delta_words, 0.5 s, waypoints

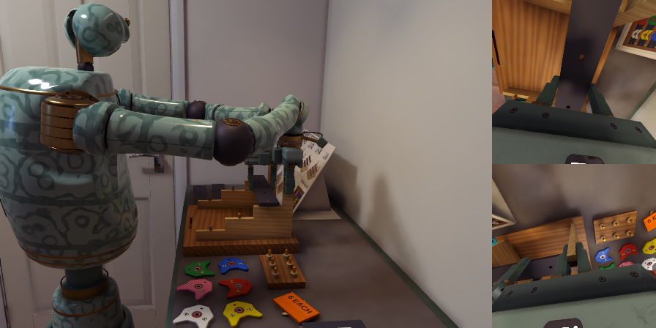R 122 316 994, 0 100 0, 10 0 -99, 12. L 55 347 1112, 0 100 0, 99 0 11, 55. Base. Camera 504, 0 24 97, 100 -2 0

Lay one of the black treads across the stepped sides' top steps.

R right 1 down 5 near 1 tipaway 0 close 12 L right 1 down 14 away 1 tipaway 0 close 10 B500500500
